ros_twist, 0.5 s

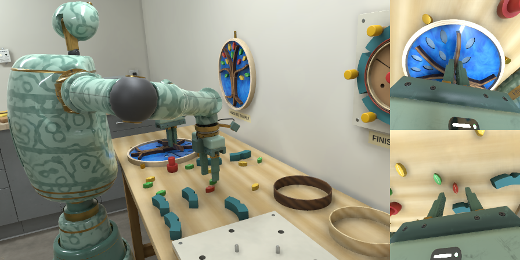R 387 -364 56, -1 0 -100, 14 -99 0, 48. L 379 -11 57, 0 0 -100, -98 -21 0, 8. Base. Camera 76 -1134 416, 33 91 -26, 93 -36 -8

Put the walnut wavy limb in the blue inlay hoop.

right_twist: {linear: {x: 0.001, y: -0.002, z: -0.010}, angular: {x: 0.00, y: -0.01, z: 0.02}}
right_gripper: {position: 0.048}
left_twist: {linear: {x: 0.000, y: 0.000, z: -0.008}, angular: {x: 0.01, y: 0.00, z: -0.01}}
left_gripper: {position: 0.000}
cmd_vel: {linear: {x: 0.000, y: 0.000}, angular: {z: 0.000}}
